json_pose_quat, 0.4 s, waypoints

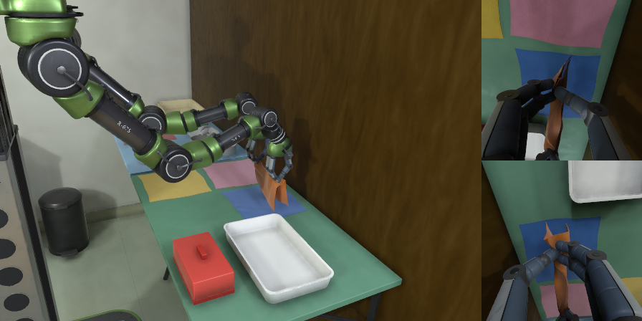R 725 -80 949, -2 0 -100, -100 -1 2, 0, tips 0 -12 144, 12 -1 145, -12 -1 145. L 741 95 949, -3 0 -100, 100 0 -3, 0, tips 0 -2 142, 12 -19 144, -12 -15 146. Base. Camera 132 -1101 1523, 37 84 -40, 92 -39 3
{"right": {"position": [0.725, -0.080, 0.949], "rotation": [0.006, 0.711, -0.703, -0.006], "gripper": 0.000, "thumb": [0.000, -0.012, 0.144], "index": [0.012, -0.001, 0.145], "middle": [-0.012, -0.001, 0.145]}, "left": {"position": [0.741, 0.095, 0.949], "rotation": [0.009, -0.706, -0.708, 0.009], "gripper": 0.000, "thumb": [0.000, -0.002, 0.142], "index": [0.012, -0.019, 0.144], "middle": [-0.012, -0.015, 0.146]}, "base": [0.000, 0.000, 0.000]}

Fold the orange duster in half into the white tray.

{"right": {"position": [0.738, -0.080, 0.947], "rotation": [0.004, 0.707, -0.707, -0.005], "gripper": 0.001, "thumb": [0.000, 0.005, 0.135], "index": [0.012, -0.012, 0.138], "middle": [-0.012, -0.015, 0.138]}, "left": {"position": [0.753, 0.095, 0.946], "rotation": [0.003, -0.704, -0.710, 0.005], "thumb": [0.000, -0.015, 0.133], "index": [0.012, -0.011, 0.142], "middle": [-0.012, 0.002, 0.140]}, "base": [0.000, 0.000, -0.001]}
